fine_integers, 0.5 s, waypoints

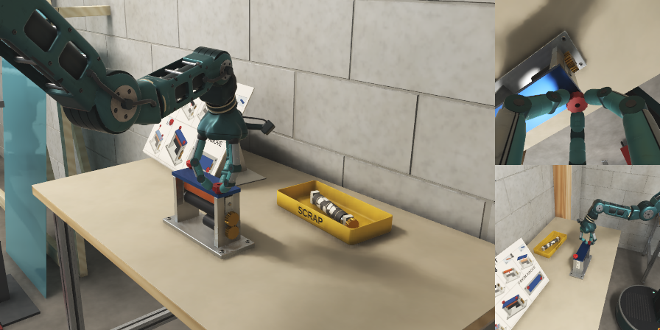R 599 109 149, -17 -5 -98, -92 -35 18, 22, tips 0 -20 151, 16 9 152, -17 10 151. Base. Camera -101 -651 552, 68 66 -33, 70 -72 0
59873,10870,14942,24615,-17073,-1618,2189,0,-1965,15114,1611,930,15184,-1687,974,15148,0,0,0

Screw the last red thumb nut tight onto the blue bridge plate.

59590,10875,15142,28574,-8238,-767,2834,0,-2336,15147,1821,1094,15235,-2063,1118,15161,25,0,3
